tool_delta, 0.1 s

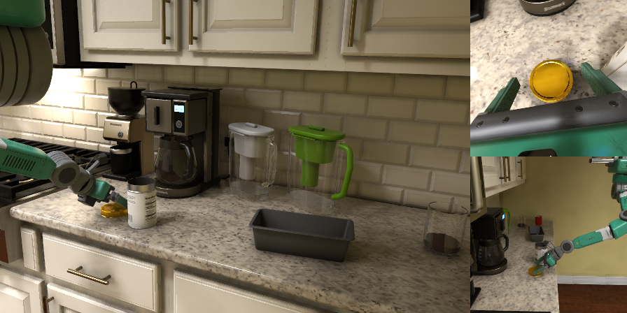R -353 417 1101, 36 64 69, 89 0 -46, 107. Camera 454, 1 24 97, 100 -3 0

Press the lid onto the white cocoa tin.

R489500513
